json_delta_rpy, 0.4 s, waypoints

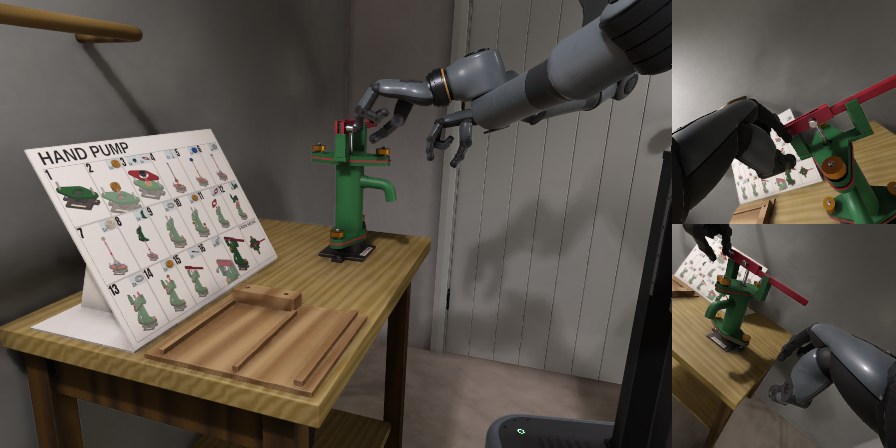R 382 -176 176, 24 19 -95, 97 0 25, 24, tips 17 19 123, 26 74 125, 6 44 75, -13 40 66. L 540 74 254, 54 -13 -83, -84 -1 -55, 8, tips 17 -29 123, 25 -63 125, 6 -44 75, -13 -41 67. Base. Camera 472 1016 326, 13 -96 -26, -99 -14 1

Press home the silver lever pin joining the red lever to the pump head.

{"right": {"position": {"x": 0.1, "y": 0.0, "z": 0.0}, "thumb": {"thumb_x": 0.8, "thumb_y": -0.3, "thumb_z": -0.2}, "index": {"index_x": 0.1, "index_y": 0.3, "index_z": 0.1}, "middle": {"middle_x": 0.0, "middle_y": -0.5, "middle_z": 0.2}, "ring": {"ring_x": -0.3, "ring_y": 0.8, "ring_z": -0.8}}, "left": {"position": {"x": 5.1, "y": -1.0, "z": 0.8}, "thumb": {"thumb_x": -0.3, "thumb_y": 0.2, "thumb_z": 0.5}, "index": {"index_x": -0.3, "index_y": 0.6, "index_z": 0.3}, "middle": {"middle_x": 0.0, "middle_y": 0.0, "middle_z": -0.1}, "ring": {"ring_x": 0.0, "ring_y": 0.0, "ring_z": 0.1}}}
